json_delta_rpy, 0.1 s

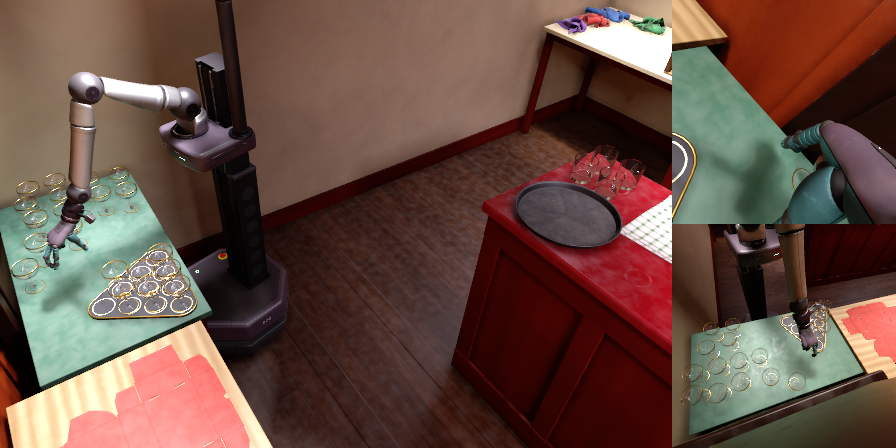R 617 26 167, 0 0 -100, 100 6 0, 96, tips 15 -13 123, 24 101 126, 6 106 125, -10 40 66, -22 39 60. Base. Camera 893 1604 1483, -53 -53 -66, -71 70 0

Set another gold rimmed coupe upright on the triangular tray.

{"arm": {"position": {"x": 16.2, "y": -18.4, "z": -0.2}, "rotation": {"roll": 0.2, "pitch": -0.1, "yaw": -0.8}}}
